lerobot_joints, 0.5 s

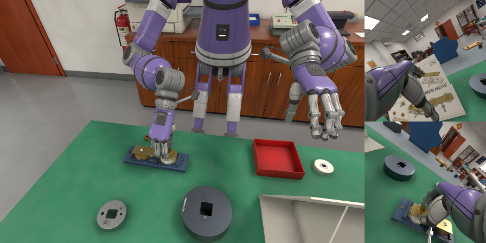R joints 51 29 -47 101 11 -78 53, 522 -124 60, 0 -2 -100, 100 -10 0, 19, tips 16 29 124, 24 64 125, 6 61 125, -10 40 63. L joints 42 42 -27 127 3 -78 57, 530 217 228, 43 2 -90, -88 -22 -42, 96, tips 15 12 123, 21 -106 124, 4 -106 125, -13 -107 122. Torso joints 468. Base. Camera 912 40 534, -74 -20 -65, -22 97 -5
{"right_j1.pos": 50.6, "right_j2.pos": 28.7, "right_j3.pos": -47.2, "right_j4.pos": 101.2, "right_j5.pos": 10.6, "right_j6.pos": -77.8, "right_j7.pos": 53.1, "right_grip.pos": 19, "right_thumb_x.pos": 15.9, "right_thumb_y.pos": 28.8, "right_thumb_z.pos": 124.0, "right_index_x.pos": 23.7, "right_index_y.pos": 64.3, "right_index_z.pos": 125.0, "right_middle_x.pos": 6.1, "right_middle_y.pos": 60.7, "right_middle_z.pos": 125.0, "right_ring_x.pos": -9.9, "right_ring_y.pos": 40.3, "right_ring_z.pos": 63.3, "left_j1.pos": 41.8, "left_j2.pos": 42.1, "left_j3.pos": -27.4, "left_j4.pos": 127.4, "left_j5.pos": 2.7, "left_j6.pos": -78.0, "left_j7.pos": 56.8, "left_grip.pos": 100, "left_thumb_x.pos": 15.1, "left_thumb_y.pos": 12.0, "left_thumb_z.pos": 123.1, "left_index_x.pos": 21.1, "left_index_y.pos": -105.7, "left_index_z.pos": 124.2, "left_middle_x.pos": 4.0, "left_middle_y.pos": -106.2, "left_middle_z.pos": 125.3, "left_ring_x.pos": -12.5, "left_ring_y.pos": -106.9, "left_ring_z.pos": 121.5, "t1.pos": 467.8, "forward.pos": 0.0, "left.pos": 0.0, "turn_left.pos": 0.0}

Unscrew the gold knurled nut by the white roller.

{"right_j1.pos": 64.2, "right_j2.pos": 40.4, "right_j3.pos": -57.7, "right_j4.pos": 88.3, "right_j5.pos": 67.7, "right_j6.pos": -51.7, "right_j7.pos": -20.3, "right_grip.pos": 4, "right_thumb_x.pos": 16.6, "right_thumb_y.pos": 48.6, "right_thumb_z.pos": 117.4, "right_index_x.pos": 21.7, "right_index_y.pos": 54.3, "right_index_z.pos": 122.0, "right_middle_x.pos": 6.1, "right_middle_y.pos": 50.7, "right_middle_z.pos": 121.0, "right_ring_x.pos": -9.9, "right_ring_y.pos": 40.3, "right_ring_z.pos": 58.6, "left_j1.pos": 41.9, "left_j2.pos": 42.1, "left_j3.pos": -27.4, "left_j4.pos": 127.5, "left_j5.pos": 2.7, "left_j6.pos": -78.1, "left_j7.pos": 56.7, "left_grip.pos": 100, "left_thumb_x.pos": 15.0, "left_thumb_y.pos": 12.0, "left_thumb_z.pos": 123.1, "left_index_x.pos": 21.1, "left_index_y.pos": -105.6, "left_index_z.pos": 124.2, "left_middle_x.pos": 4.0, "left_middle_y.pos": -106.2, "left_middle_z.pos": 125.3, "left_ring_x.pos": -12.6, "left_ring_y.pos": -106.9, "left_ring_z.pos": 121.5, "t1.pos": 467.2, "forward.pos": 0.0, "left.pos": 0.1, "turn_left.pos": 0.0}
